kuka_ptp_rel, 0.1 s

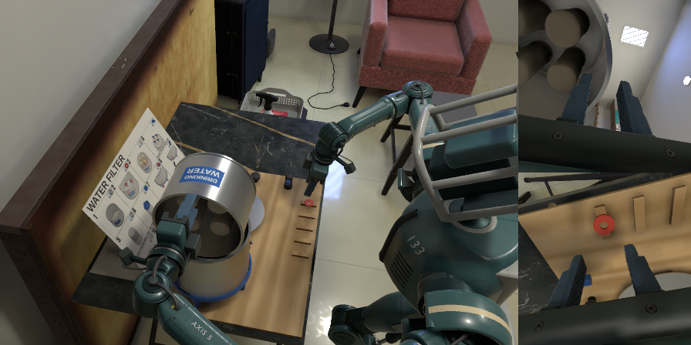R joints 103 87 -110 133 -103 76 -134, 351 -338 838, 21 0 -98, -1 100 0, 45. L joints 100 40 -92 67 0 63 9, 569 88 1146, 0 -100 -3, 0 -3 100, 30. Torso joints 295. Base. Camera 333 682 1836, 12 -72 -69, -98 -20 3

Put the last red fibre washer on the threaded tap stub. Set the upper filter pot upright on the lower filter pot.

R: PTP_REL {A1 -2.11, A2 0.06, A3 -1.21, A4 0.44, A5 -3.06, A6 -2.50, A7 1.08}
L: PTP_REL {A1 0.01, A2 -0.89, A3 0.18, A4 0.42, A5 -0.12, A6 -1.31, A7 0.20}
